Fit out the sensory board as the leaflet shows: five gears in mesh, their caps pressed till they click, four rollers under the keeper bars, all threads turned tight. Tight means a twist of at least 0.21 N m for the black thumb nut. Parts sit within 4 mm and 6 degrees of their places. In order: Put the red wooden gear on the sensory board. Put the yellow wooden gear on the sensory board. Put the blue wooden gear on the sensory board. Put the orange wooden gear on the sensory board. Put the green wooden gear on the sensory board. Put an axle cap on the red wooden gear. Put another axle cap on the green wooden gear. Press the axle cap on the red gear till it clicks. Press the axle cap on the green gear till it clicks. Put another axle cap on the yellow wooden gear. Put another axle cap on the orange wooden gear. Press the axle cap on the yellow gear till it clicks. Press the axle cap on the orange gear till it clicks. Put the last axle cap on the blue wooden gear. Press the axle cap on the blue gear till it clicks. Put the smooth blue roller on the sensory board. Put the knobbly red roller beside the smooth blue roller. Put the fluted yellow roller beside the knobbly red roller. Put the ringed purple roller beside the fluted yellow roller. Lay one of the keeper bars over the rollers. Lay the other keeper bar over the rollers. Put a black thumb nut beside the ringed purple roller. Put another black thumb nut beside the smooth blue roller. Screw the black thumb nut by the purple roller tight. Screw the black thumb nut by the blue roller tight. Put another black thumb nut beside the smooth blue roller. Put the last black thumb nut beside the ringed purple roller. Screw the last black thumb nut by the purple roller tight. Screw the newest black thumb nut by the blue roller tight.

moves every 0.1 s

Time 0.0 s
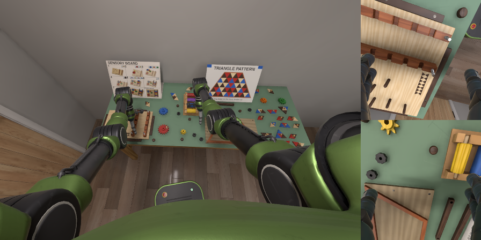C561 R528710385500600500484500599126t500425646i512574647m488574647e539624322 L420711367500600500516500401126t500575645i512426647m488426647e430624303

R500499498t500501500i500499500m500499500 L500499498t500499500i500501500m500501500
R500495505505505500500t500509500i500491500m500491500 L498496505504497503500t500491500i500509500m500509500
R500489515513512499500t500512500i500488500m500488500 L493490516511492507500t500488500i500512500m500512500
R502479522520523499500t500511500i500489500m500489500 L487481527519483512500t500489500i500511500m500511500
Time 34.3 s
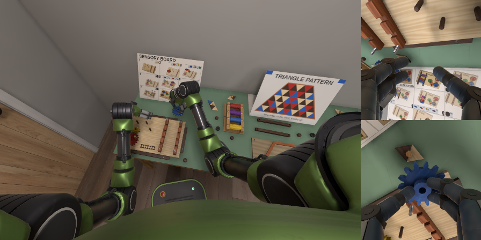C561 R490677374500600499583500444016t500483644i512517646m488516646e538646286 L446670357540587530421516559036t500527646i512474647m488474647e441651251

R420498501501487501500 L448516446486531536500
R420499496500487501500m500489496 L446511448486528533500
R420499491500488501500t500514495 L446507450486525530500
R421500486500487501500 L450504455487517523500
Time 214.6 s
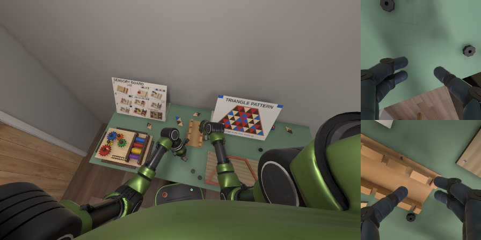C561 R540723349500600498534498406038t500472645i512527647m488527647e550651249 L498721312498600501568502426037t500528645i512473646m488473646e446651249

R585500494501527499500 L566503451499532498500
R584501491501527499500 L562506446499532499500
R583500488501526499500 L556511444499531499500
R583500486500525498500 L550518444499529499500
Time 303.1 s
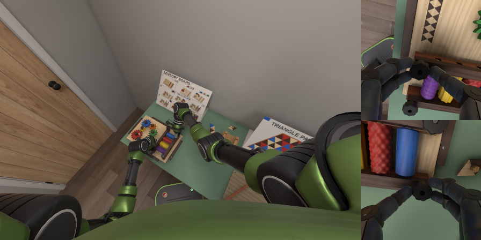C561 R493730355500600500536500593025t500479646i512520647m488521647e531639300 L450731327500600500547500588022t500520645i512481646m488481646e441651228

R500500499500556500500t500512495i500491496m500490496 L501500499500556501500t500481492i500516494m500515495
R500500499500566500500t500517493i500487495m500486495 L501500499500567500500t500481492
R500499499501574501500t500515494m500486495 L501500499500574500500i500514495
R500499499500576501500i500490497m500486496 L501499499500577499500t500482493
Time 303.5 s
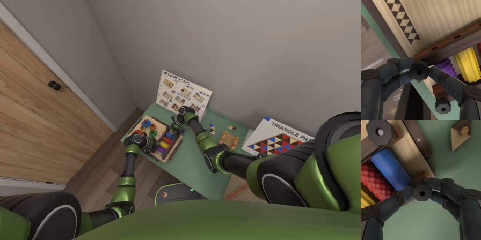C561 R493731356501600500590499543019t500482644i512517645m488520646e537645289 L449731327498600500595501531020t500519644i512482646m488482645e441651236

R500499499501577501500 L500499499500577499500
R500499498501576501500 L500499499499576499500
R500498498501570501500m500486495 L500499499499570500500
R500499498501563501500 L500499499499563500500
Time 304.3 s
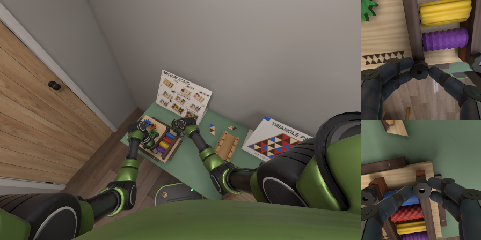C561 R493729355500600499584499445023t500480645i512519646m488520646e543650270 L450729326500600501576501435023t500521644i512482646m488480646e440650254

R499487498501438500500 L501488500500438500500
R500493498501429500500m500502500 L500492498500430500500
R500497500500425501500t500498500i500503500 L500496499500425499500i500497500m500499500
R500500500499423501500 L500499500500423499500t500501501m500498500
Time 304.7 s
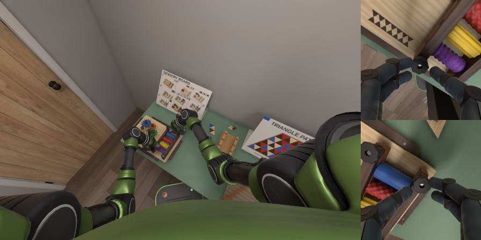C561 R493727356501600501597499523026t500479644i512520646m488523647e541648280 L450727327499600500599501511024t500521644i512480646m488480646e440651243

R500502500499423500500t500498501i500503501 L500503501501423499500t500502501
R500505499498426500500t500498501 L500505500501426500500
R500507498498433500500 L500507499502434500500m500499501
R501508498498441499500 L500509499502442500500
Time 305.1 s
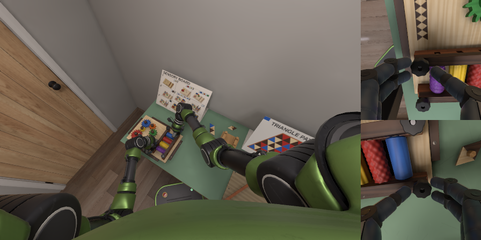C561 R493729355499600501548499588029t500477645i512522647m488523647e534642295 L449729327500600499559501581028t500523645i512478646m488478646e441651230

R501507498499459499500t500505500i500495500m500495500 L500509500502460500500t500496500i500504500m500504500
R501505498499491499500 L501506500502492501500m500505500
R500502499500523500500t500501500i500498500m500499500 L501503499501523501500
R500501499500546500500t500506498i500495498m500495498 L501500499501546501500t500498499i500502499m500503499
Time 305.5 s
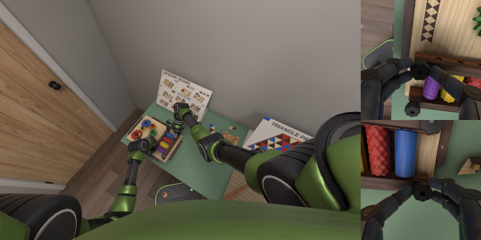C561 R493731356500600501541499591024t500479646i512519647m488521647e531639300 L450731327499600499552501585022t500520645i512481646m488482647e441651228

R501500499500561500500t500511495i500491496m500490496 L501500499500560500500t500492497i500505498m500505498
R501500499500570500500t500513494i500490496m500488496 L502499499500570500500t500488495i500508497m500508497
R501499499500575501500t500511495 L501499499500575499500t500487495i500509497m500508497
R500499498500577501500t500513495i500490497m500487496 L501499499500577499500t500486494i500510496m500510496
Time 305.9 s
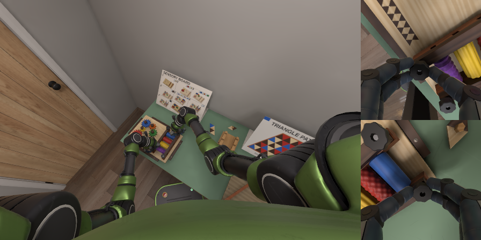C561 R493731356501600500594499535020t500482644i512517646m488520646e538645288 L450731326499600501598501522020t500519644i512481646m488482646e441651237

R500498498501577501500t500514495i500489497m500485496 L501499499500577499500i500511497m500511496
R500498497501575501500t500509497i500493498m500491497 L501498499499574500500t500492497i500506498m500507498
R500498497501568501500t500501500i500499500m500499500 L500498500499567500500t500499500i500501500m500501500
R499499497501560502500t500499500i500501500m500501500 L500498500499560500500t500502500i500499500m500499500
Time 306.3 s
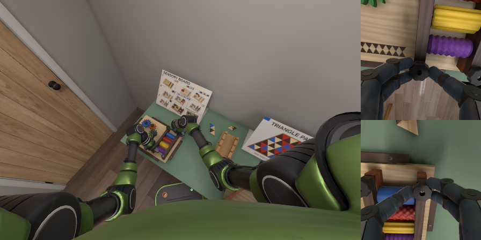C561 R493731356501600499588498453021t500481644i512517646m488520646e542649274 L450731326500600501582501442021t500519644i512481646m488481646e440650251

R499499497501547502500t500499500i500502500m500502500 L500498500499547500500t500502500i500498500m500499500
R498499498502530501500 L501498500499530500500m500499500
Ri500500499
R499499499t500500499 L501499500499504501500
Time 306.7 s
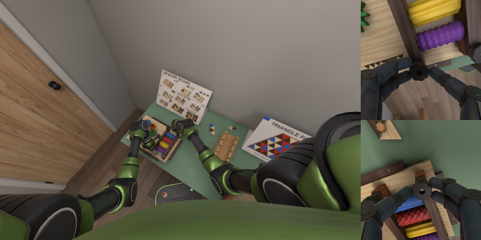C561 R493731356500600500568500427024t500480644i512520646m488522646e543650269 L450731326501600501558500418024t500520644i512479646m488479646e440649258

hold
hold
Lm500502499
R500498499500498500500i500498499 L500499499500498501500
R500494499500484500500 L499495500500484501500
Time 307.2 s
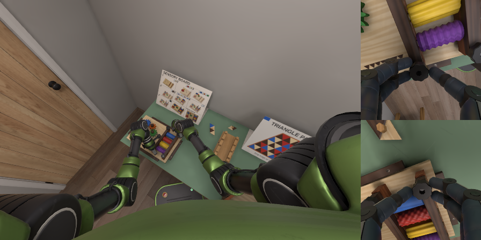C561 R493731356500600500568500427025t500479644i512520646m488522646e543650269 L450731326500600500558500418024t500520644i512479646m488479646e441649258

R500488499500467501500 L499490500501467501500
R500485499500451501500 L499487499501451501500
R500488499500439501500t500501500i500498499 L499489499501439500500m500502499
R500493499500431500500t500500501i500501501 L500493499500431500500m500499500
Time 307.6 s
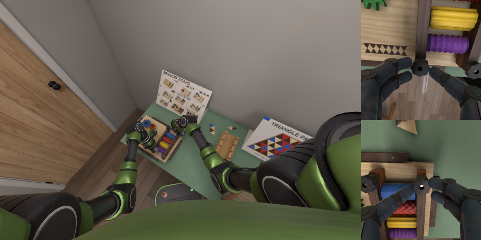C561 R493727356500600500594500466024t500479644i512519645m488522646e543650273 L449728327499600501589501454024t500521644i512479646m488481646e440651251

R500497500500426500500t500499501i500503501 L500497499501426499500t500501501m500498501
R500499500499424500500t500498501 L500499500501424499500t500502501i500499500m500497501
R500502499499423500500t500498501i500503501m500501500 L500502500502423499500i500499501
R500504498499424500500t500498501 L500504500502425500500t500502501
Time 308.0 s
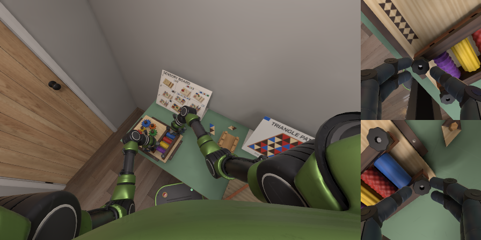C561 R493727356500600501587499550027t500478645i512521646m488522646e538646287 L449727327499600499592501539026t500522645i512479646m488479646e441651237

R501507498499431500500 L500507499502432500500i500499501
R501508498498439500500 L500509499502440500500
R501509498498455499500t500504500i500495500m500495500 L500509500502455500500t500496500i500505500m500504500
R500506498499487499500 L500507500502487501500t500495499i500504499m500503500
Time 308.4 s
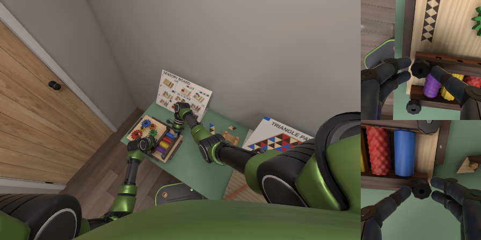C561 R493730356499600500530500595028t500477645i512522647m488522646e531639300 L449730327500600499542501591027t500523645i512478647m488478646e441651228

R500503498500519499500t500504500 L501503499501519501500t500487496i500510497m500510498
R501500499500544500500t500505498i500497499m500497499 L501501499500544501500t500481492i500515495m500515495
R501500499500559500500t500512495i500493497m500491497 L502500498500560500500t500483493i500513496
R501500499500569500500t500515494i500491496m500489496 L502500498500570500500i500511496
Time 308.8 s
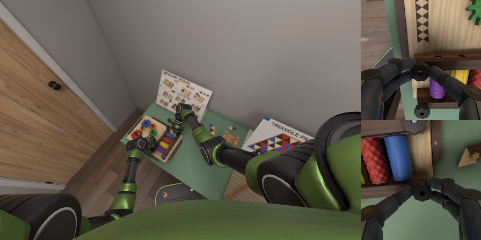C561 R493731356500600500561500579022t500480645i512518646m488520647e534642295 L449731327498600500570502571019t500519644i512484646m488482646e441651231

R501499499500575500500t500512495i500492497 L501499498500575499500t500485495i500509497m500512496
R501499499500577501500t500513495i500491497m500489496 L501499498499577499500
R501499498500577501500 L500499498498577500500t500486495i500508497m500511496
R501499498500575501500t500514495m500488496 L500499498498574500500
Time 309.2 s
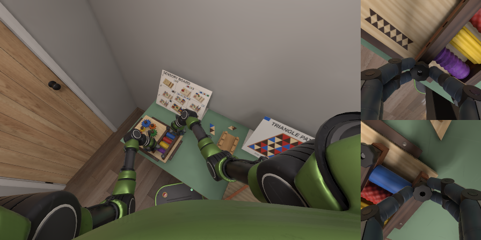C561 R493731356501600500600499504020t500481645i512517646m488519646e540648280 L449731327499600501600502490019t500519644i512484646m488482646e440651244

R500499498501568501500 L500499498498567500500t500487495
R500499497501561501500 L500499498498560500500i500507498m500510497
R499496497501543501500t500509497i500494498m500493498 L499497498499542500500t500492497i500505498m500506498
R499491497501508501500t500501500i500499500m500499500 L499493498499507500500t500499500i500501500m500501500
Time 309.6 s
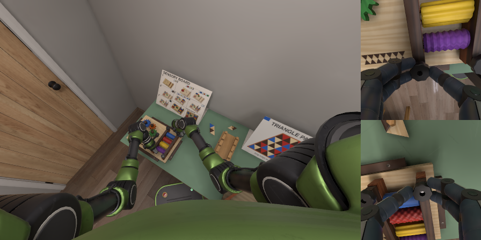C561 R493731356500600499578499437021t500481645i512517646m488519646e543650270 L449731326499600501569501427020t500519644i512483646m488481646e440650255

R498486497501474500500t500499500i500501500m500501500 L500488499500474500500t500501500i500499500m500499500
R498485497501448500500t500498500i500502500m500503500 L500486499500448500500t500503500i500498500m500498500
R499489498501435500500 L500489499501434500500
R499495498500427501500i500502500m500502500 L500495499501427499500t500501500i500496500
